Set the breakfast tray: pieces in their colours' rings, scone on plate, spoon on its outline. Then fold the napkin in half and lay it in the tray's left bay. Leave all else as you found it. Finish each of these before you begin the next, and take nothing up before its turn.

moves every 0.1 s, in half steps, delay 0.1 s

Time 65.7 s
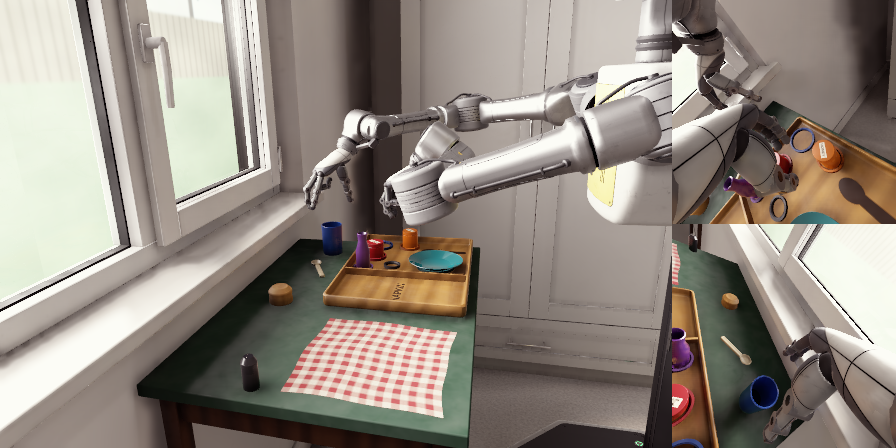C517 R492588584500600500409500459104t509490633i526613635m507612635r489544571e599535620 L537594563500600500578500438045t514479634i526418635m506419635r489457571e536556461

R502510498t501507501i500495501m500495500 L448488404500510498500t500498500i500501500m500501500r500500501e467492396
R500522498500498500500t502510501i500492501m500492500 L448490404500508498500t500501500i500501500e472490395
R498532498t502510500i500491500m500490500 L448490404498508500500
R498538498t501509499i500490499m500490500 L448492404498508500500
R500536498t500499500i500501500m500499500 L448490404500510500500
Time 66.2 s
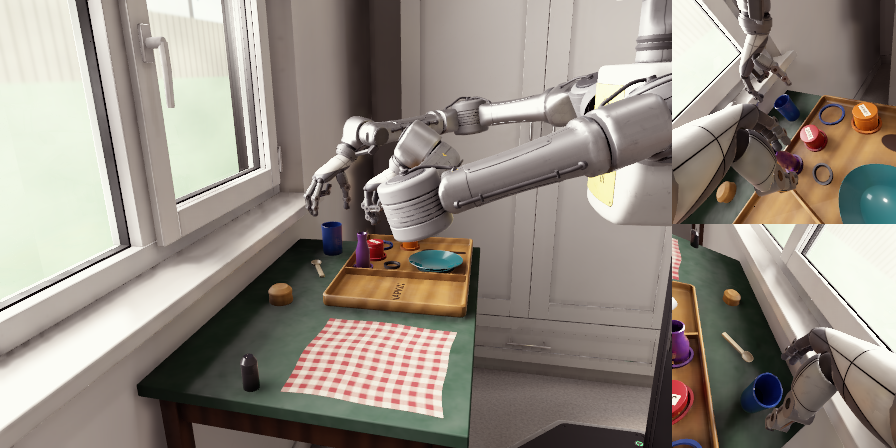C517 R491595584500600500409500459080t511504634i525600636m506600635r489544571e598538619 L523591538500600500573500431042t514478634i526420635m506420635r489457572e529554432

R502526498t500505500i500498500m500496500r500500498 L448488404500510500500
R502512498t500502500m500498500r501500500 L447490402500508500500e503478398
Ri500497500m500495500r500500501 L450490404500508498500e508472401
Rt500501500i500497500r500500501 L448490404500510498500e513470404
Rt500503500i500499500 L448490406500510500500e518472409
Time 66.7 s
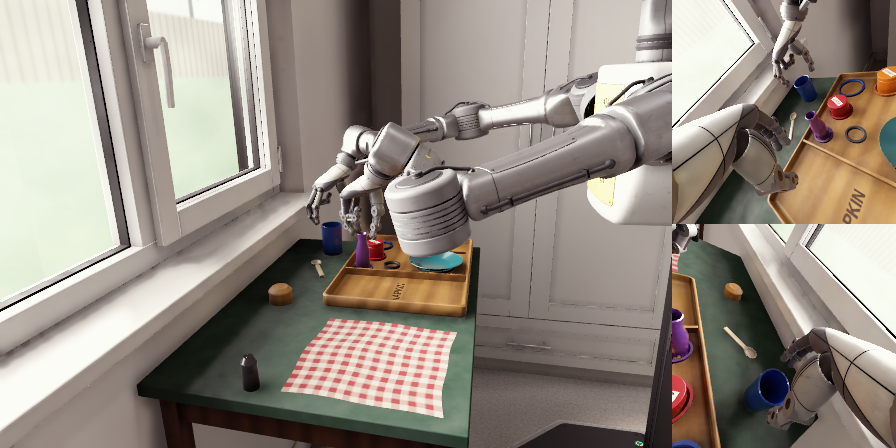C517 R491599584500600500409500459074t511506634i525598636m506596635r489544571e598540619 L508589512500600500566500425042t514478634i526420635m506420635r489457572e530548404

Rt500500499i500501500 L448490404498510500500e521470415
Rt500499500i500498500 L448488406500510500500e524466420
Rt500499500 L450490406500508500500
L450490404500508500500
L448490406500510500500
